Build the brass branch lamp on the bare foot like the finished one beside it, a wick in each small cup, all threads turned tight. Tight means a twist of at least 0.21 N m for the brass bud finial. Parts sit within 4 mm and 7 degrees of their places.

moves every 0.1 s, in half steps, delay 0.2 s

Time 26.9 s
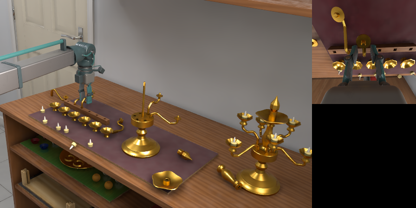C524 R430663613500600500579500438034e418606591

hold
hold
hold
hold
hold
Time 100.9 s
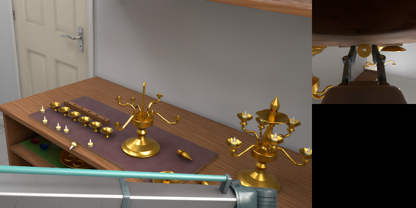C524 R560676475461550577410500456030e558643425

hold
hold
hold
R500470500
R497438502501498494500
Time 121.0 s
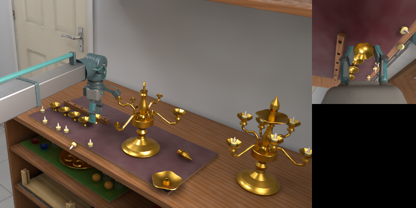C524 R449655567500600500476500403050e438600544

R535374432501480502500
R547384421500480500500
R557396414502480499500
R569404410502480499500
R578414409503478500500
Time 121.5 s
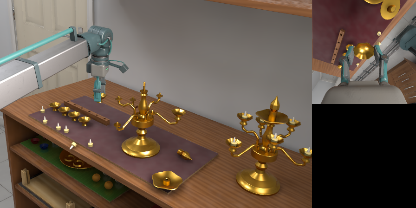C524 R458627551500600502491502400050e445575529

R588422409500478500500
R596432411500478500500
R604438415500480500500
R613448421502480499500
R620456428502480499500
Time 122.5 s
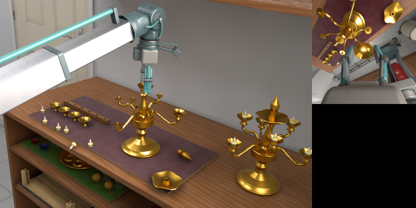C524 R503606518498600504521504402050e486556499

R506514498
hold
hold
hold
R503524500502498499500
R503546500502496496500
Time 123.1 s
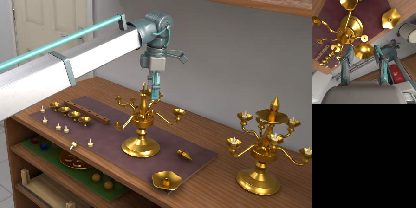C524 R505610518499600504522504402050e488559499

R503556500
R501548502
R501536502
R500530500
R500520500
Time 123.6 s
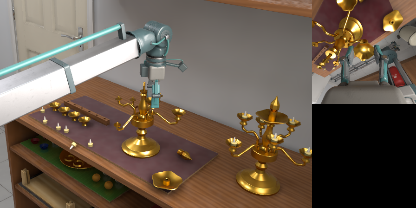C524 R506619518500600505524505403050e488568498

R498510501
hold
hold
R500502500500500500513
hold
hold
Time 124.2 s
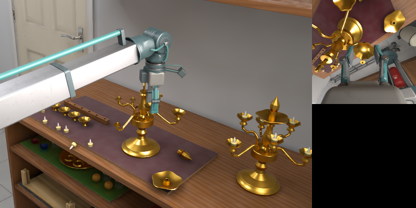C524 R506622518500600505524505403050e488570498

hold
R500498500
hold
hold
hold
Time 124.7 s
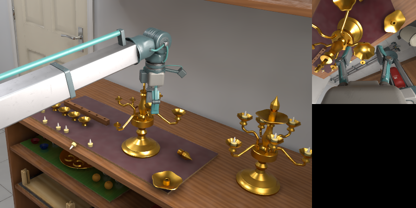C524 R506622518500600505524505403064e488570498

R500476500
R497454502
R481436508
R461440517500502500503
R431462534500504500500
R404490548498508501500
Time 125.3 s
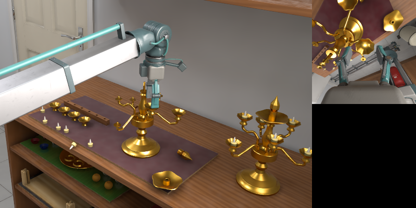C524 R504614519500600505524505403064e485562500

R387518562498514501500
R383538570498518501500
R385550576498522501500
R390556580498522501500
R395560583498522501500
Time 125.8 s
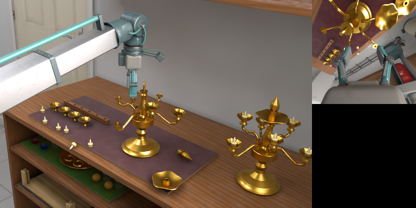C524 R482615531500600504514504401067e464565512

R399562585498522501500
R403566588498522501500
R405566591498522501500
R409570593498522501500
R414572594498522501500
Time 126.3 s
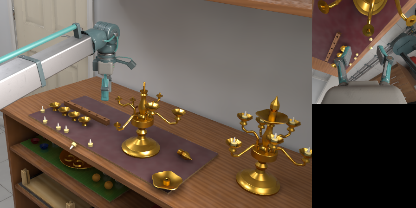C524 R458629550501600502497502400067e443578530

R420578595498524501500
R429584594498522501500
R439594584498520501500
R452598570500516500500
R469586546500512500500
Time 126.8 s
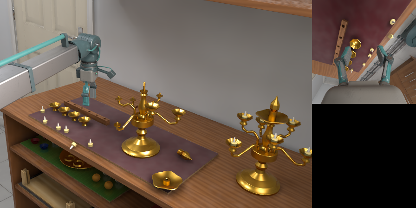C524 R440646571500600500479500402067e429594551

R484564526
R496534508
hold
hold
R500500500
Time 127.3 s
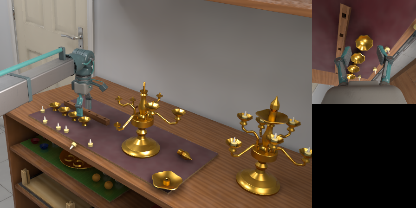C524 R435662579500600499472500404067e425605557

hold
R502504499
R502526499
R503550498
R503554500
R503542500
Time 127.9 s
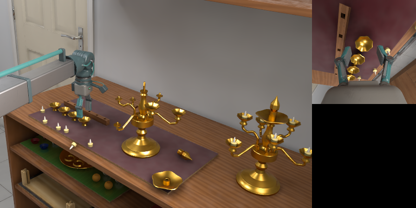C524 R435664579500600500473500404067e425609556

hold
R500508500
R500502500
R500500500500500500460
R500500500500500500460
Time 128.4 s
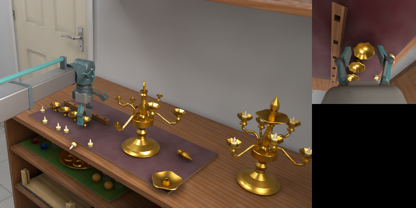C524 R435671579500600500473500404067e426614556

R500500500500500500460
R500500500500500500460
R500500500500500500490
R500500500500500500490
R500500500500500500490
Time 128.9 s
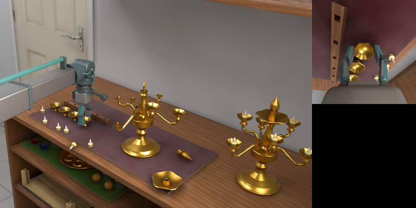C524 R435671579500600500473500404051e426614556

hold
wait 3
R508468497
R520434493500498500500
R549402486500490500500
R579390477500482503500
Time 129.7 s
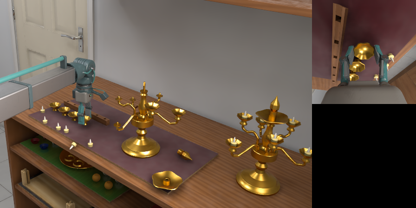C524 R437664579500600500473500404050e427609556

R605392473500478503500
R619398468498476501500
R625406466498474501500
R627408465498474501500
R630412463498474501500
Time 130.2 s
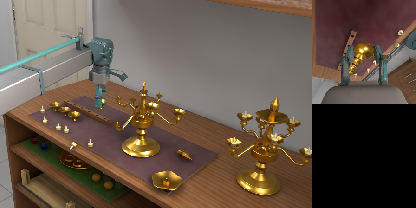C524 R462641572499600499491499400050e448588551

R631414464498474501500
R631416464498474501500
R631416464498474501500
R630416463498476501500
R628418464498476501500
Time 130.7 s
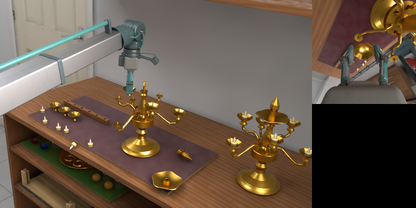C524 R488623564498600498510498400050e475571546

R613434470498482501500
R589452477
R553474485500496500500
hold
hold
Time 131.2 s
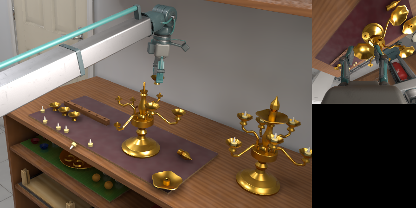C524 R511610558497600497522498402050e497558541

hold
hold
hold
R501524502
R504546502
R504556502499500498500
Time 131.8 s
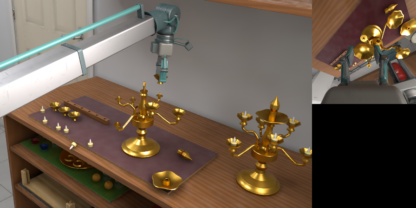C524 R512610558497600497522498402050e498559541

R503550500
R499538498
R499532498
R499522498
hold
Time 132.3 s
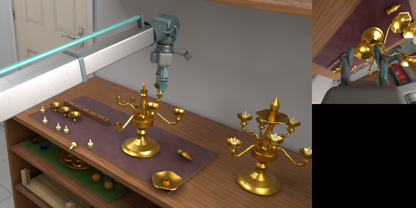C524 R512620558498600497522497402050e498569541

hold
R500500500500500500513
hold
hold
hold
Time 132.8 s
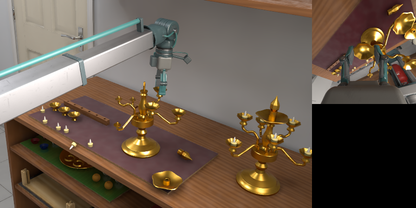C524 R512622558498600497522497402051e498570541

hold
hold
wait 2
R500476500
R494452502
R479442508502502499500
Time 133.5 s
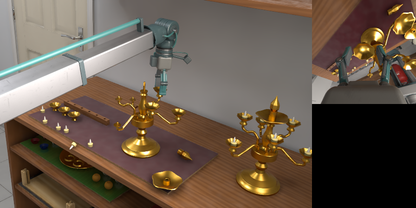C524 R512620558498600497522497402064e498569541

R454456515502504499503
R422490528500510500500
R394522537500516500500
R376550543500520500500
R370564544502522499500
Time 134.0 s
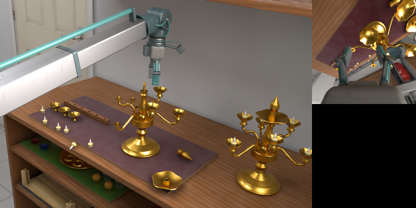C524 R500615562498600497516498401067e486563545

R373572545502522499500
R373576545502522499500
R374576544502522499500
R374576544502522499500
R374576544502522499500
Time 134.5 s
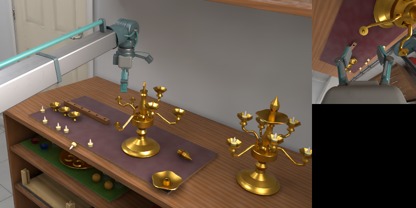C524 R471631572499600498499498400067e459578552

R373576545502522499500
R373576545502522499500
R373574545502522499500
R374574544502520499500
R378572541501518502500
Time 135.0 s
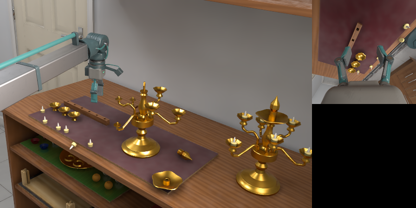C524 R443648583500600499482499402067e433593560

R399564534501514502500
R425554525
R459532514
R482516505
hold
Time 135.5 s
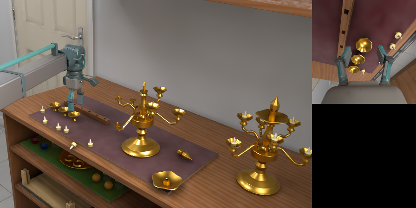C524 R422662590500600500473500404067e414605566

hold
hold
R501526502500502500500
R502548499
R502554499
R502540499
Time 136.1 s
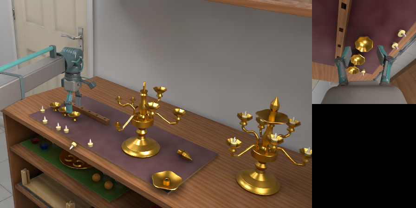C524 R422667590500600500472500404067e414609566

R500520500
hold
hold
R500500500500500500460
R500500500500500500460
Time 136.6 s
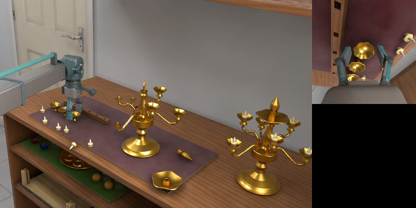C524 R422671590500600500472500404067e414613566

R500500500500500500460
hold
R500500500500500500460
R500500500500500500490
R500500500500500500490
R500500500500500500490
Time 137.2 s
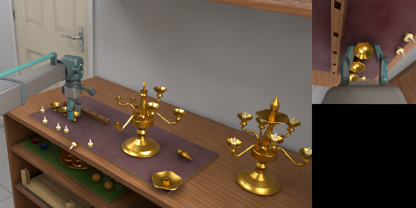C524 R422671590500600500472500404051e414613566

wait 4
R505474494
R513446484500498500500
R531420457502492499500
R550412431502486499500
R565412411502480499500
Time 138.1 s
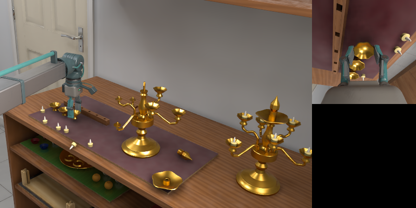C524 R423665588500600500473500404050e416607563

R571418399500478500500
R575424394500478497500
R578430392500478497500
R578434392500476497500
R580438391499476498500
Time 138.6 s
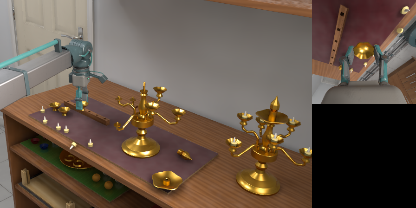C524 R438647567501600501488502401050e429590541

R580438388499478498500
R580440388502478499500
R582442387502478499500
R582446387500476497500
R582448387500478497500
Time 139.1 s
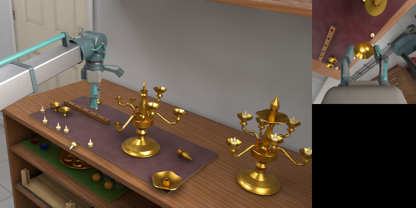C524 R458631539502600503508503400050e444578517

R579454389499480498500
R568464406499486498500
R553478426499492498500
R531490457
R513496481
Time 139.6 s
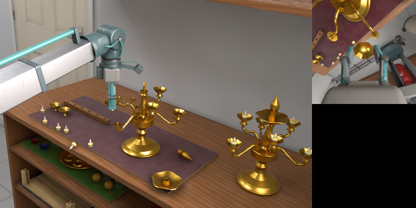C524 R473622518502600503521503402050e457571496

hold
hold
hold
hold
R502524499502498499500
